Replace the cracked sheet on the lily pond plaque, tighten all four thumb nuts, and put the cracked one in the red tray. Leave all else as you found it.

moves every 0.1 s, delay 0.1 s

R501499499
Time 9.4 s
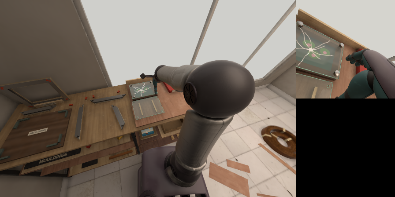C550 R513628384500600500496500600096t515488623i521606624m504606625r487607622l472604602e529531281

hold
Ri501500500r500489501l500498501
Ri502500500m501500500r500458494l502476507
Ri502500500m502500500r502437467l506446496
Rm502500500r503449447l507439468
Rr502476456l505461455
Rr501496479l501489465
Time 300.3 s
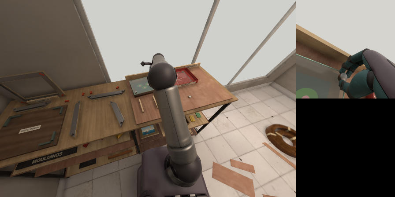C550 R509635429500600498495502600010t515535623i524561625m506560623r490543556l478542551e512554319

R499499499502573498500
R499499500502575498500
R499499500502572498500
R499499500502560498500
R500499500501545498500t503516495i499492498m500494498
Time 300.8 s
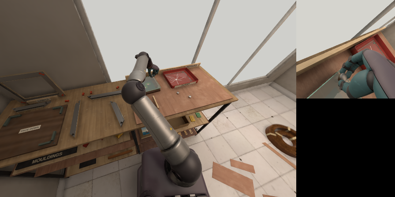C550 R509635429499600499578501563011t516535623i523561625m506559624r490543556l478542551e486574320

R500499499501527499500t501504499i500498499m500498499
R501499499500512499500t500498500i500501500m500501500
R501498499500497500500t500496500i500504500m500503500
R501496499500481500500t500493500i500507500m500507500r500500501l500500501e492486486
R501495499500461501500t500490500i500509500m500510500r500500503e492467473
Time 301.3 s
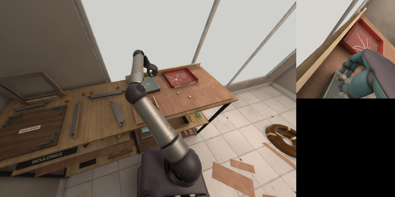C550 R509635429500600500591500541017t515531623i524564625m506562624r490543556l478542551e487584326

R502496498500444500500t500493501i500505500m501508501r500499503l501498505
R503498497500433500500t500496501r500498506l501499503
R503500497501429500500r500499504
R502500498501428500500r500500504l501498503
R501499498502429500500r500500502l501498503
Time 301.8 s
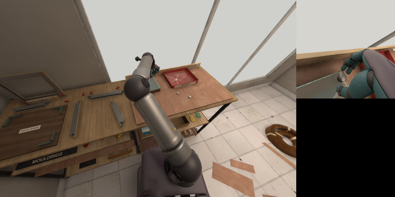C550 R510635429500600498539502592033t515523624i524571625m507571625r490541562l478540555e490567317

R500497499502430501500r500500502l500499504
R500494499503430501500r500500502l500500502e588484521
R500493500502429502500r500500502
R501493501502426502500
R502495501502427503500r500499501
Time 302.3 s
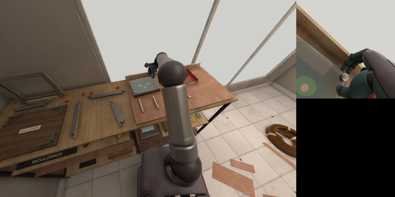C550 R509635428502600498450503587033t515523624i524571625m507571625r490541566l479539559e521554322

R503496501501428503500
R505498500501436503500t500510500i500491500m500490500
R505501499500448502500t500511500i500489500m500489500
R506503498500463502500t500503500i500497500m500498500
Rt501508497i499499499m499499498r500500498l500501499
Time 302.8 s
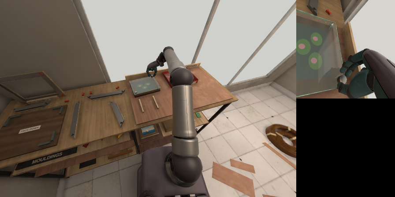C550 R509635429501600500402501520017t515530625i524562625m507562625r490540566l479539559e537572338

Rt501517494i499496498m499495497r500500497l501501498
R502500498499496500500t503528489i498487496m499486495r500500497l501501497
Rt502524491r500500497
Rr500500497l501500498
Rr500500497l500500498
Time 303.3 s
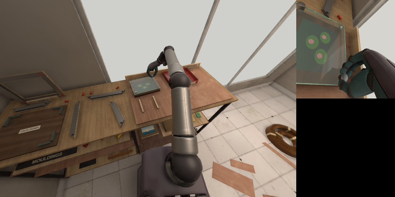C550 R509635429500600500400500506011t516535623i523561624m505562624r490540563l479540556e539581342

Rr500500497l500500498
R500499499500504500500l500500498
R500499499500512500500r500501497l500501498
R499499499500524500500
R499499498501540500500e490444468
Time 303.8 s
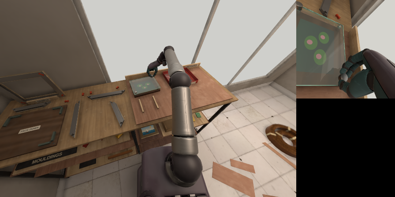C550 R509635429500600499401500512011t516535623i523561624m505561624r490540558l478540553e539580342

R499500498501553500500t502524490r500501498l500501498
R500500498501564500500
R501500497501571500500
R501500497500573500500r500502499
R501500498501572500500e428481464
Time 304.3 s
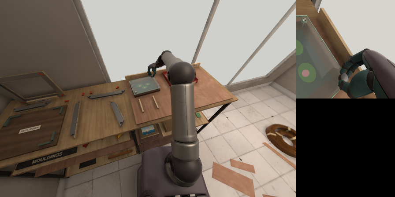C550 R509636429501600499434501575011t515535623i523560624m505561624r490542556l478541551e532559328

R501500498501570500500
R501500498501568499500
R501500499501569499500
R501499499501570499500t504522491m500488495
R501498500501573498500
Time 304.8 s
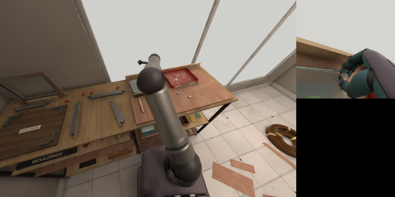C550 R509636429499600498519502598011t515536623i524562624m505562624r490543556l478542551e503557317

R501498500501575498500
R501498499501569497500
R501499499501556497500
R501499499501539497500t501512496i499494498m500495498
Rt501500500i500501500m500500499
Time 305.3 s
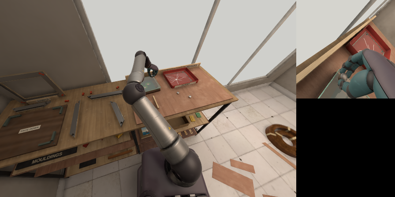C550 R509635429499600500587501549011t517535623i524561624m505561624r490543556l478542551e486580323

R502498498500507499500t500498500i500502500m500502500
R502496498500493500500t500497500i500504500m500504500e495497495
R502495498500475500500t499491500i500509501m500509501r500499502l500499501
R501495498500455500500t499490500r500497503l501497503
R501497498500439500500i500504501m501505501r500499505l501498505
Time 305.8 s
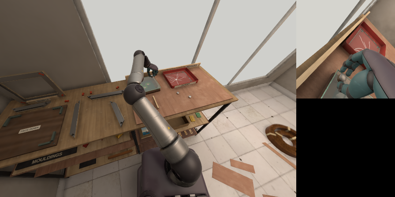C550 R509635429500600500587500550025t516528624i524568625m505567625r490542557l478541551e485583324

R502499498500431500500t499497500r500499503
R502500498500428500500m501501500r499501505
R502500498501429500500r500499505l500501503
R500498498502429500500r500499505
R499496499503430501500l500500502e590472516
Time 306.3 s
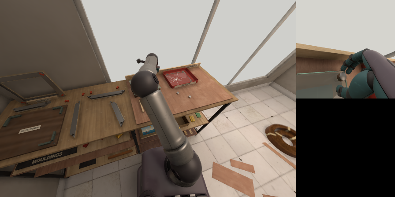C550 R510636428500600497516503599033t515523624i524570626m506571625r490541564l479540557e497561317

R499494500503429501500l500500501
R500494501502428502500
R501494501502426502500t500500501l500500501
R503495501501427503500
R503496501501429503500t500501500i500496499m500498500
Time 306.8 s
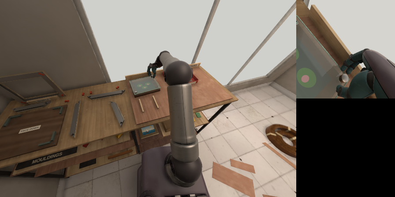C550 R508635428502600498430503572033t515523624i524570626m506571625r490540566l478540559e528556325

R505499500501439503500t500511500i500494500m500489500
R505501499500452502500i500494500
R505502497500468501500t500505500i500495500m500495500
Ri500499500
Rt501508497i499496498m500496498r500500499l501500499
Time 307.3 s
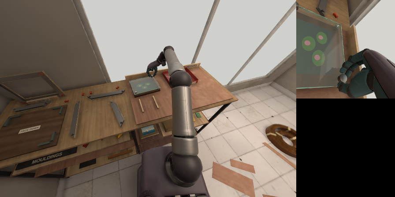C550 R509635429501600500401501511017t515531625i524563625m507562625r490540566l478540559e538577341

R502500498t501516494i499493497m499492496r500500497l501500497
Rt502520493i499491497m499490496
Rt501515495i499494498r500500497
Rr500500497l500500498
R500500499500506500500r500500497l500500498
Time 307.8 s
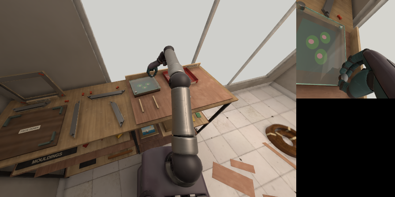C550 R509635429500600500400500507012t516535623i524561624m506562625r490540563l479540556e539581342

R500500499500514500500i499494498r500500497l500501498
R500499499500530500500r500500497l501501498e494457477
R500499498500546500500
R500499498500559500500r500501498l500501498
R501500498501568500500t501517494i499494498l500500498
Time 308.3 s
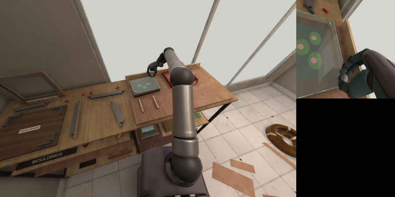C550 R509635429501600499407501537012t516534623i523560624m506561625r491540559l479541553e537571337

R501500498501572500500t501519493i499493498m500490496r499501498l499500498
R501500498501573500500t501522491i498491497m500489495l500501499e436470460
R501500498501571500500t502523490m500488494r499501499
R501500498501569500500t502522491r500502499
R502500499501568499500i498490497
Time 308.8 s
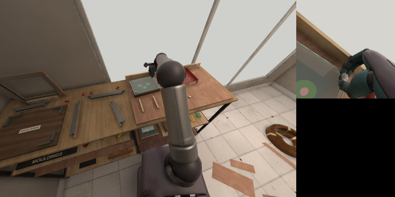C550 R509636429500600498474502597011t515535623i523561624m506562625r490541557l478542551e520554322

R501499499501569499500
R501498499501571498500e416560497
R501498499501573498500
R501498499501574497500
R499499499501563497500
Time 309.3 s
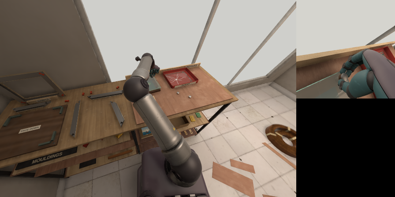C550 R510636429498600499561502579011t517535623i523561625m506562625r490543556l478542551e489568317

R499499498501549497500t500517494i499491497m499490496
R500499498500531498500t500507498i500497499m500496499
Rt500499500i500501500m500501500
R500498498499501500500t500497500i500503500m500503500
R500496498500486500500t500496500i499505500m500505500
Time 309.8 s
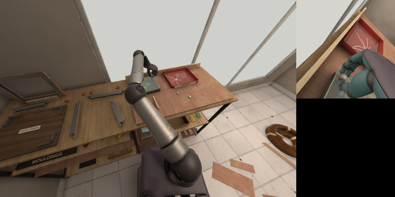C550 R509635429500600500593500538014t516533623i524562625m506563625r490543556l478542551e486585326

R501496498500466500500t500491500i500509500m500508500r500498503l500500502
R501496498500448500500t499492500i500508500m500506500r500498507l501498505
R502498498500435500500t499494501i500504501l500499503e515441470
R502499497500429500500t499497501r500500503l501498505
R501500497501428500500i500499500r500500502l500499504
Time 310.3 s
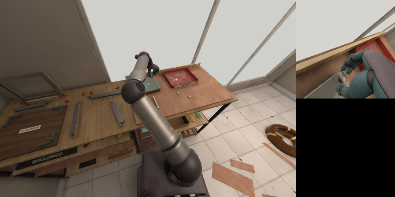C550 R509635429499600499561502579032t515524624i523571625m506571625r490541562l478541555e486573319

R501499498501429500500r500500502l500498503
R501498499502430500500l500500502
R500495500503430501500r500500502l500500501
R500494500503429501500e584498526
R500493501502426502500m500501501e573518534
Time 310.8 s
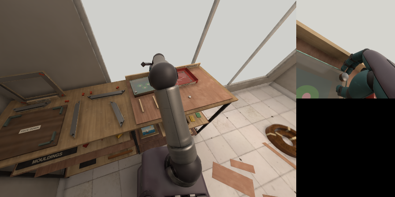C550 R509636428501600497473503596032t515523624i523570625m506570625r490541565l478539559e513554320

R501494501502426502500
R502495501501427503500
R504498500501432503500t500508500i500494500m500493500
R505500500500444503500t500504499i501500500m500498499
R506503499500458502500t501513497i500495499m500494498r500500499l501500499
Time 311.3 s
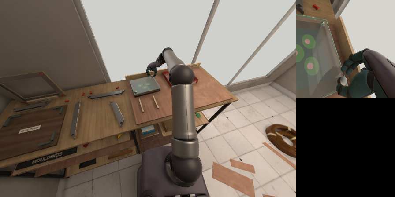C550 R508635429502600500406502535026t515526625i523568625m506568625r490541566l478539559e535566334

R505502498500474501500t500499500i500496500m500495500r500500501l501500500
Ri500497501m500497501
Ri500498501m500497501r500500501l500500501
R501500498i500496500m500497500
Rt500509498i499496499m500496499r500500499l500500499
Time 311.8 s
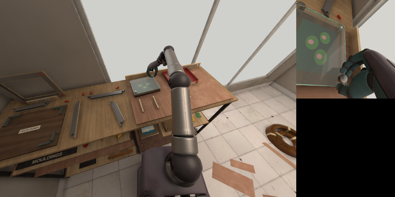C550 R509635429501600500400501507022t515526624i524564626m506562625r490540566l479539560e538581342

Rt501520494i499491497m500492496r500500497l500500497
Rt503528490i498488496m499488494
Rt502520493i499491497m499490495r500500497l501500497
R500499499500505500500m499490496r500500497
R500499499500513500500t502519493m500490496r500500497l501501498
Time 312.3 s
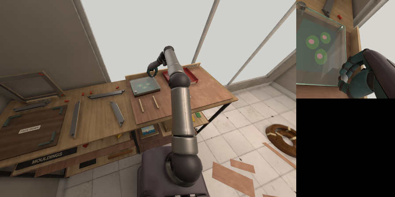C550 R509636429500600500400500506011t516533623i523559625m505560624r490540563l479539556e538581342

R499499499500528500500r500500497l500500498
R499499498500545500500i498491497r500500497l500500498
R499499498500558500500e479437457
R500499497501568500500t502523491i498490496m500490496r500501497l500501498
R500500497501572500500t502524490
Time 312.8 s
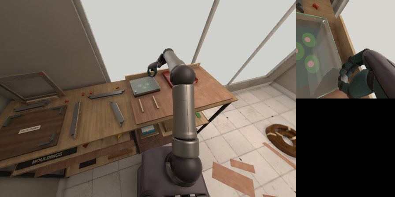C550 R509636429501600499414501551011t515532623i523558624m506559624r491540559l479540553e536566334

R500500497501573500500m500490495
R500500497501571500500t504524491m500489495r499501499l500501499e424486466
R500500498501569500500
R500500498501568500500m499486494r499501499l500501499
R500499499501569499500
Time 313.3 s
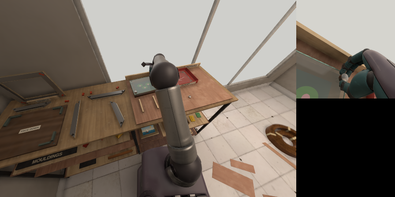C550 R509636429500600498490502599011t513535623i524559624m506561625r490542556l478541551e514554320

R499498499501571498500t505521492i498489496r500501499
R499498499501573498500
R499498499501574498500
R499498499501565498500
R499499498501551497500t503519493i498490496m500489495
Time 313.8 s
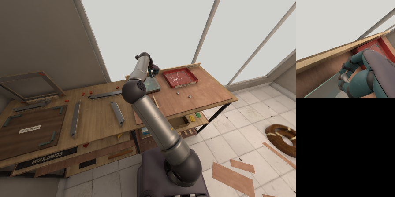C550 R510636429498600499573502568011t515534623i524560625m505560625r490543556l478542551e487573319

R499499498501533498500t501508497i499496498m500496498
Rt500499500i500501500m500501500
R500497498500502500500t500497500i500503500m500503500e499507503
R500496498499488500500t500495500i500504500m500504500e495494492
R500495498499470500500t500490501i500509500m500509500r500500503l500499503e491478479
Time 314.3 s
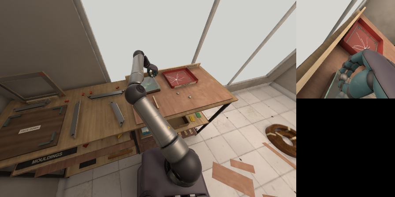C550 R509636429500600500592500539016t515532623i524563625m505563625r490543556l478542551e486585326

R501496498500455500500t500492501i500509500m501509500r500499503
R502497498500443500500i500506501m501505500r500498507l501498506
R503499498501438500500i500501500m501501500r500499504l500499503
R502500498501435500500i500499500l500500503
R502500498501434500500t500499500i500499500r500500502l500500502
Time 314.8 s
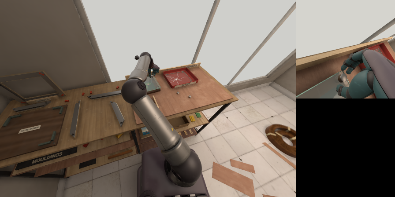C550 R509635429499600499552502585033t515524624i524571625m506571625r490541562l478540556e487571318

R501499498501434500500
R500497499502434500500r500500502
R500496500502434501500r500500502l501500501e584484520
R500495500502434501500t500502500i500497500m500497500r500499502l501499502e576501526
R501496501502442502500t500506500i500493500m500495500e560511527
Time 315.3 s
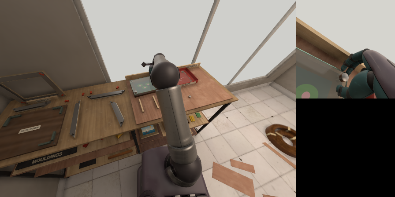C550 R509636428502600498469503595033t515523624i524571625m506570625r490541565l478540559e515554320

R502498501502454502500t501509499i499496499m500496499r500500499l500500499e545517524
R503499500502470503500t500501500i500498500m500499500r500500501l500501500
R502500499501483502500t500502500i500496500m500496500r500500501l501500500
Rt499501501i500497501m500497501r500500501l500500501
R501500499i500496500m500496500
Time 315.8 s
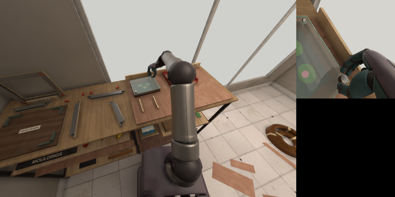C550 R509635429500600500427500569021t515529624i524564625m506565625r490540566l479539559e531558327

Rt500503500i500497500m500496500
Rt500504499i500497499m500498499
Rt501515496i499493498m500494498r500500498l501500498
R501499499500507500500t502523491i498489496m500490495r500500497
R500499499500516500500t502521493i498491497r500500497l501500497
R500499499500533500500t502518494m500491497r500500497
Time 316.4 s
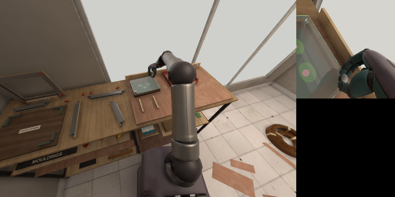C550 R509636429500600500427500568012t515533624i523559625m506561625r490540564l479539558e532558328

R500500499500549500500t502519493i499491497m499490496r500500497l501500498
R500500498500561500500r500500497l501500498e432491473
R500500498500566500500t502522492i499490497m499489495r500500497l500500498
R500500499501568500500t503524490i498490496m500487494l500500498
R501499499501569499500t503524490m500486493r500501497l500500498
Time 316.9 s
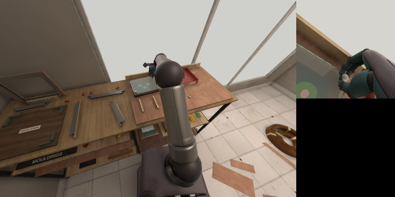C550 R509636429500600499478501598010t515534623i524557624m506561625r490540560l479539555e515554320

R501498499501563499500l500501498
R501498499501552498500m499486494l500501498
R501498498501537498500m499484494r499501499
hold
R501498498501511499500
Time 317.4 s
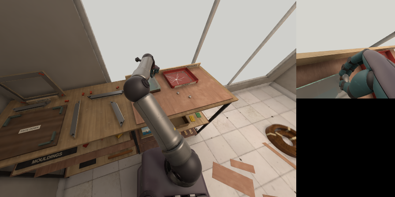C550 R509636429499600499551501586009t512535623i524555624m506563625r490541557l479540552e489568317

Rt507522491i498494498m499485494r500501499l500501499
Rt508521492i498495498m499486494
Rt508519493r500501499
Rt507518493i499496498r500501499
Rt500508497i500498499m499493497
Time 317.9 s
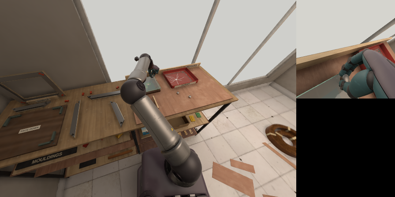C550 R509636428500600500559499581008t516536623i523555624m507563625r490542556l478541551e486570317

R501499499500499500500t493496501i501501501m500501500r500499500
Rt492491502i501504501m500504500r500499501
Rt493490502i500506501m501506501
R502496499t497486501i500512501m500509500r500499502l500499501
R501490499500501501500t500488501i500512501m500506500r500499504l501498505
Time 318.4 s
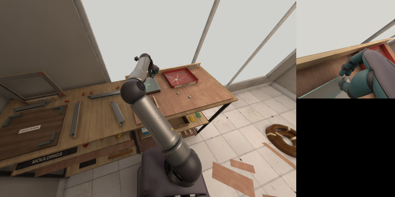C550 R509636429501600500558499581013t514534623i523557624m507566625r490541556l478542551e486570317

R504481496500497501500t501492501i500509501m499503500l500499504
R511472491500490500500t502497501i500505501r500500506l500499503e511477490
R524471482500478500500t501500500l500500502e525458481
R537479472500464500500m500499500r500500504e548441475
R548489463499454501500l501500502e573432474
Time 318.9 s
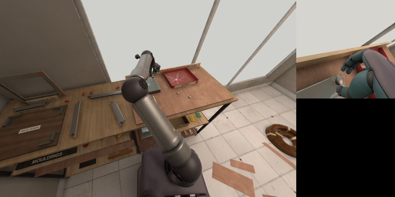C550 R511629427500600500552500586033t515523625i523570625m506572626r490540563l478540556e489564314

R552495458500448501500r500500502e592436475
R552497457501446500500l500500502
R551497457502445499500l500500502
R551496457502445499500
R552495457502444500500
